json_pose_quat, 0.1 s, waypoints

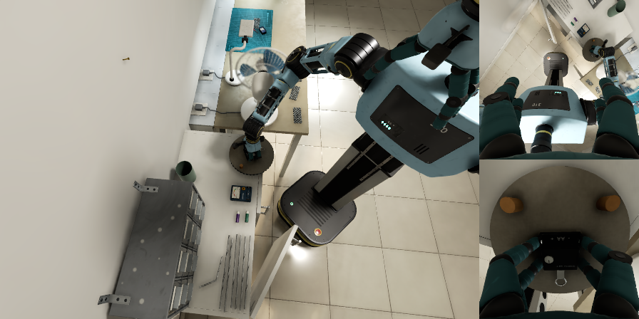R 304 -388 840, 0 0 -100, -38 -93 0, 55, tips 19 -34 131, 19 37 131, -19 35 131, -19 -31 131. L 281 -56 1550, 0 0 -100, 0 -100 0, 112, tips 19 66 131, 19 -66 131, -19 -66 131, -19 66 131. Camera 667 -27 1856, -26 -33 -91, -77 64 -1
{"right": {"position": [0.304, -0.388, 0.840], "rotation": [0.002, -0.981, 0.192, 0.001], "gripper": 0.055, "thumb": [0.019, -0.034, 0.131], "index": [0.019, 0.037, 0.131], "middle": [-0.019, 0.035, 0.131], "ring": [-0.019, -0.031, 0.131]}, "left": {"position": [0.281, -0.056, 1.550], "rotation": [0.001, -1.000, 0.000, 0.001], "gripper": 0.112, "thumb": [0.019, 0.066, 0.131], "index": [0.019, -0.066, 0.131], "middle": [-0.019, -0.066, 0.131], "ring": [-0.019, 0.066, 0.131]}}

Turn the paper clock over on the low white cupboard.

{"right": {"position": [0.296, -0.383, 0.836], "rotation": [-0.002, -0.930, 0.368, 0.002], "gripper": 0.040, "thumb": [0.019, -0.021, 0.129], "index": [0.019, 0.017, 0.128], "middle": [-0.019, 0.014, 0.127], "ring": [-0.019, -0.011, 0.126]}, "left": {"position": [0.280, -0.056, 1.550], "rotation": [0.000, -1.000, 0.000, 0.000]}}
